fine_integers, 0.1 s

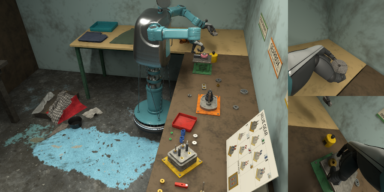R 392 41 132, 0 0 -100, 91 42 0, 25, tips 17 19 106, 17 75 108, 6 43 74. L 521 356 197, 67 -22 -71, -32 -95 -1, 35, tips 16 -12 124, 15 -79 125, 7 -45 63. Base. Camera 458 -1973 1086, -23 78 -58, 97 24 -5
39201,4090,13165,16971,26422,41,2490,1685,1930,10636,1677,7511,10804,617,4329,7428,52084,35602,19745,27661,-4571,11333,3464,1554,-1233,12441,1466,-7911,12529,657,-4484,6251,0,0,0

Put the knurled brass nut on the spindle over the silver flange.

39201,4093,11465,17004,26413,67,2495,1679,1939,10636,1680,7518,10800,618,4332,7444,52097,35561,19801,27659,-4574,11337,1969,1629,-3136,12147,1734,-6011,12227,660,-4489,6247,0,0,0
